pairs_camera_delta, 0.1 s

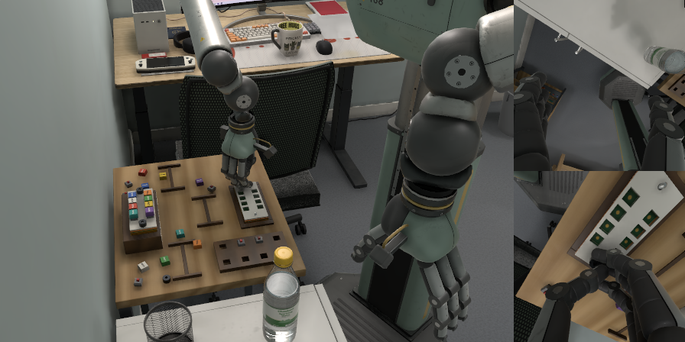R -36 19 1255, -1 80 60, -56 49 -67, 0, tips 0 3 140, 23 0 145, 0 12 149, -23 0 145. L 196 152 688, -1 80 60, -65 -46 60, 126, tips 0 76 145, 23 -74 147, 0 -74 147, -23 -74 147. Camera 1629, 1 -80 -60

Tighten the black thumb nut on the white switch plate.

R: position x=+3 y=-2 z=+6 rotation rx=+0.5 ry=+10.4 rz=+7.8 thumb thumb_x=+0 thumb_y=+0 thumb_z=+1 index index_x=+0 index_y=-1 index_z=+0 middle middle_x=+0 middle_y=-14 middle_z=-5 ring ring_x=+0 ring_y=-1 ring_z=+0 | L: position x=+0 y=+0 z=+0
